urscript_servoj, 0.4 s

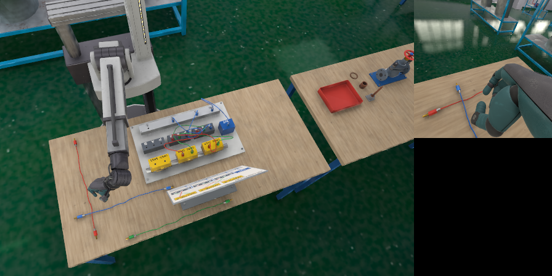R joints 10 87 123 -38 -92 138, 636 -235 991, 34 -25 -91, -75 -66 -10, 3, tips 18 32 104, 18 63 105, 6 37 87, -9 32 78, -18 32 70. Torso joints 708. Base. Camera 1047 14 2276, -37 23 -90, 36 93 9
servoj([0.1713, 1.5204, 0.123, -0.6628, -1.6078, 2.4120])
rq_move(248)
set_thumb([0.018, 0.032, 0.104])
set_index([0.018, 0.063, 0.105])
set_middle([0.006, 0.037, 0.087])
set_ring([-0.009, 0.032, 0.078])
set_little([-0.018, 0.032, 0.070])
set_torso([0.708])
set_base([0.000, 0.000, 0.0000])

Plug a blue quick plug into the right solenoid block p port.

servoj([0.2831, 1.4528, 0.206, -0.5639, -1.7350, 2.6741])
set_ring([-0.009, 0.031, 0.077])
set_base([0.000, 0.000, -0.0001])
